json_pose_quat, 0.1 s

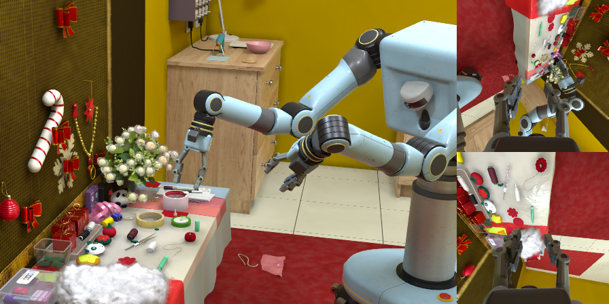R 748 -271 221, 34 8 -94, -69 70 -19, 44. L 688 43 327, 2 -75 -66, 60 -52 61, 44. Camera 1718 1274 883, -56 -78 -30, -82 57 4
{"right": {"position": [0.748, -0.271, 0.221], "rotation": [0.174, -0.388, 0.904, -0.030], "gripper": 0.044}, "left": {"position": [0.688, 0.043, 0.327], "rotation": [0.396, 0.863, 0.290, -0.119], "gripper": 0.044}}

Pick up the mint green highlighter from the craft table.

{"right": {"position": [0.749, -0.271, 0.201]}, "left": {"position": [0.688, 0.042, 0.307], "rotation": [0.397, 0.863, 0.290, -0.120]}}
